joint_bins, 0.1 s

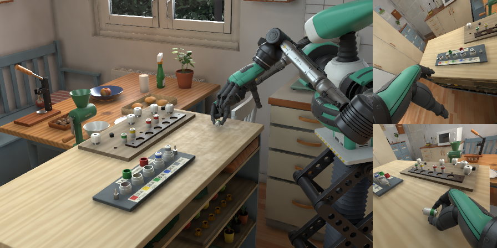R joints 86 110 -109 121 -68 12 -160, 410 -363 32, 25 66 -71, 93 -36 0, 8, tips 15 30 124, 15 62 125, 7 44 65, -10 40 58, -22 41 53. L joints 107 58 -67 122 79 -98 60, 443 170 298, 0 0 -100, -100 0 0, 96, tips 15 12 123, 21 -106 124, 4 -106 125, -13 -107 122, -28 -104 102. Torso joints 264. Base. Camera 731 1384 747, -10 -92 -38, -99 11 -2

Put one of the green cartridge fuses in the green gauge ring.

127 133 141 132 126 138 136 0 128 128 128 128 128 128 128 128 128 128 128 128 128 128 128 128 128 128 128 128 128 128 255 128 128 128 128 128 128 128 128 128 128 128 128 128 128 128 128 128 128 128
